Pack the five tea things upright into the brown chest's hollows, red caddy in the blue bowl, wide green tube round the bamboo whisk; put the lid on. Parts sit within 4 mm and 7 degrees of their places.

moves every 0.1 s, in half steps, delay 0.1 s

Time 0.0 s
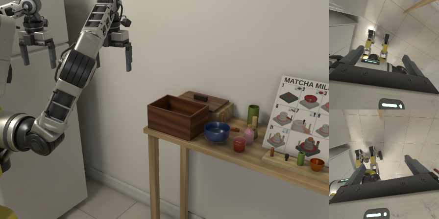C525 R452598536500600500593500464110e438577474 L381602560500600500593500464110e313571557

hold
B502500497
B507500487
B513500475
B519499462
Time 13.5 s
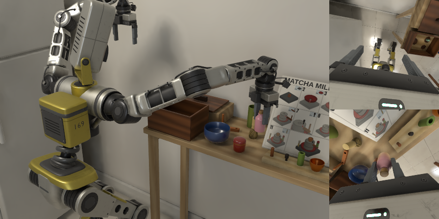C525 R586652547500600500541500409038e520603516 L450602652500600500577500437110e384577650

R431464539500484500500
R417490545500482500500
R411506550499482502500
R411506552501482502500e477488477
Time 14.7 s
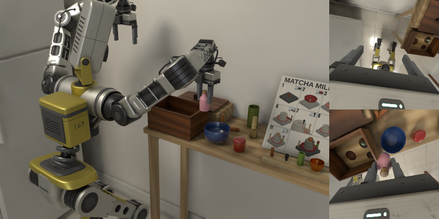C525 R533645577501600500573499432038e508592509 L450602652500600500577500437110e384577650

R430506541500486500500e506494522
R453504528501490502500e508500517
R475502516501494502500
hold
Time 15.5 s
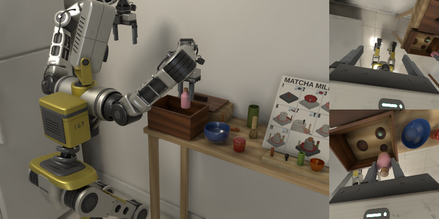C525 R517646586500600500581500441038e508589514 L450602652500600500577500437110e384577650

R502572501
R502586501
R500588500
R500582500502500501500
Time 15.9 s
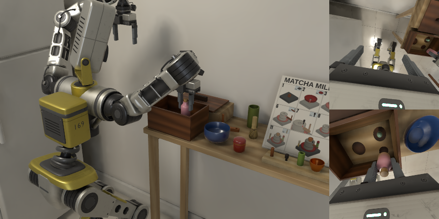C525 R517661586501600500581499441038e511592515 L450602652500600500577500437110e384577650

R499562502
R500542500
R498528499
R498522499
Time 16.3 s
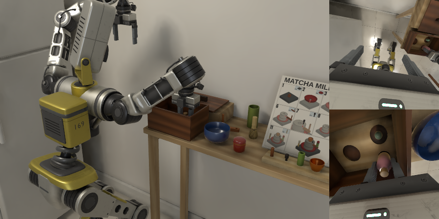C525 R517675586501600500581500441038e515595518 L450602652500600500577500437110e384577650

R500512500
hold
hold
R500502500500500500510
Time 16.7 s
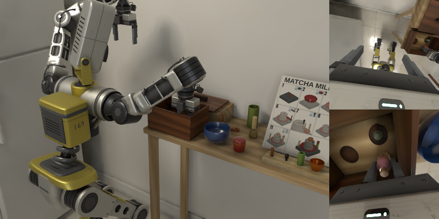C525 R517678586501600501581500441038e516595519 L450602652500600500577500437110e384577650

hold
hold
hold
R500484500
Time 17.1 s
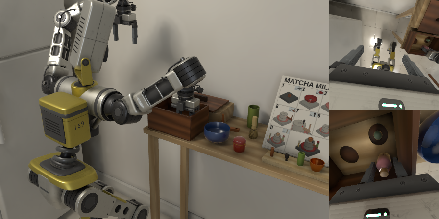C525 R517678586501600500581500441048e516595519 L450602652500600500577500437110e384577650

R500456500
R500426500
R502406501
R517406492
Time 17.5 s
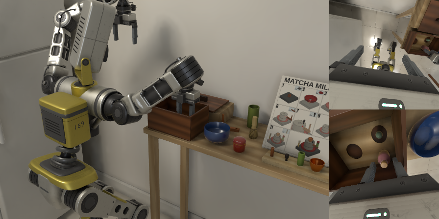C525 R517667586501600501581500441048e514594516 L450602652500600500577500437110e384577650

R539420480
R565446468
R584476459
R594496454498500501478
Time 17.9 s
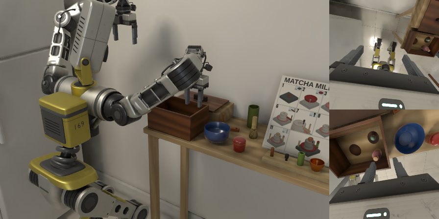C525 R527652581500600501581500441048e511594511 L450602652500600500577500437110e384577650

R596502452
R596506452
R596510452
R584532459e515522498
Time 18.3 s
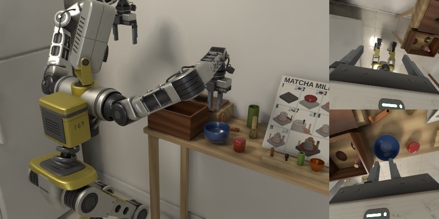C525 R548652571499600501581501442026e514602507 L450602652500600500577500437110e384577650

R562564470
R536576483
R514568494
R504544499
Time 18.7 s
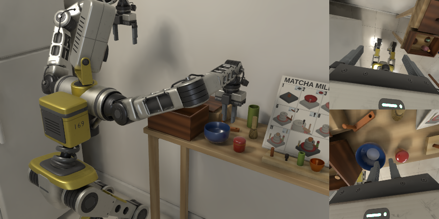C525 R559664565499600500581500442026e518608506 L450602652500600500577500437110e384577650

R500520500
hold
hold
hold
R500524500
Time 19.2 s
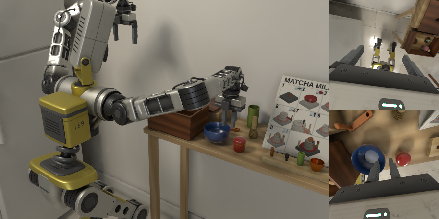C525 R559668565500600500581500441026e519610505 L450602652500600500577500437110e384577650

R502546501
R502550501
R500538500
R500522500
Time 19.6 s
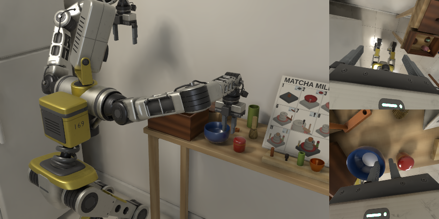C525 R560676565500600500581500442026e520613505 L450602652500600500577500437110e384577650

hold
hold
R500500500500500500474
hold
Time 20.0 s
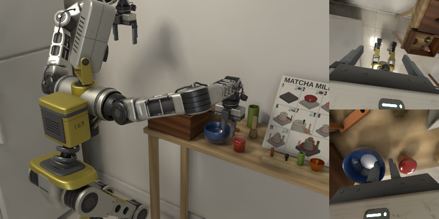C525 R560679565500600500581500441026e521614505 L450602652500600500577500437110e384577650

hold
hold
R500494500
R500470500
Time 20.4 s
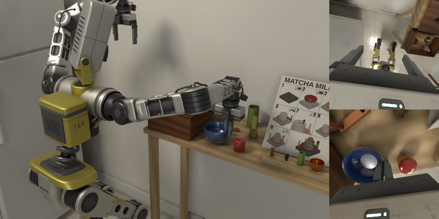C525 R559679565500600500581500442004e521614505 L450602652500600500577500437110e384577650

R500440500
R499414502
R500398500
R500392500
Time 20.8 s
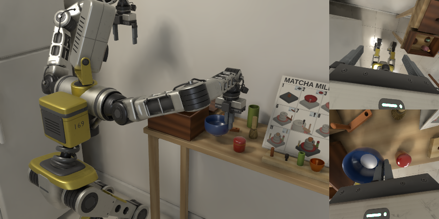C525 R560668565500600500581500441004e519610505 L450602652500600500577500437110e384577650

R495396505
R473414522
R447438539e478454521
R429470553
